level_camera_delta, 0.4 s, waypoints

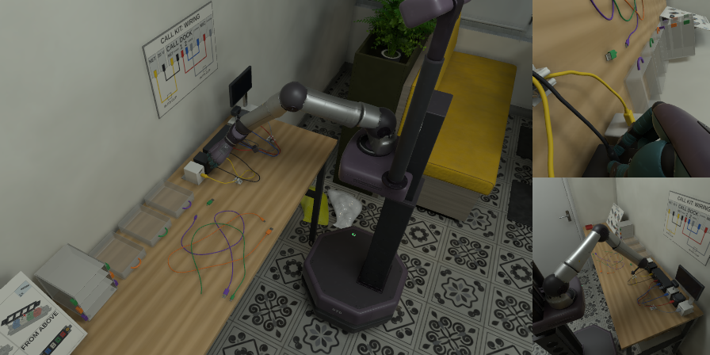R -228 1238 1284, -51 82 28, -44 4 -90, 1, tips 15 35 124, 16 57 126, 7 45 62, -10 43 56, -22 42 51. Base. Camera 2112, 0 72 70, 100 0 0

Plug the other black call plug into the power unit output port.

R500500500500500500511t500492500i499508499m500497504r500496504l501498505 B500500500
